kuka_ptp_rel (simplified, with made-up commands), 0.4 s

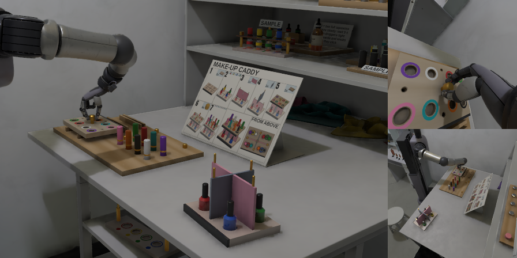R joints 79 26 76 68 -52 -63 -88, 495 -4 835, 0 0 -100, -42 91 0, 17, tips 12 24 105, 20 52 106, 5 55 106, -8 34 56. Torso joints 796. Base. Camera -838 -1145 1327, 84 46 -30, 48 -88 2

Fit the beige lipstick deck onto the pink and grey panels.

PTP_REL {A1 1.51, A2 1.00, A3 0.00, A4 1.95, A5 0.18, A6 -0.38, A7 1.26}
GRIP(0.0)
SET_thumb({thumb_x 0.7, thumb_y 8.9, thumb_z -2.9})
SET_index({index_x -0.6, index_y -2.6, index_z -2.1})
SET_middle({middle_x 0.0, middle_y -5.0, middle_z -1.7})
SET_ring({ring_x 0.0, ring_y 0.1, ring_z -3.7})
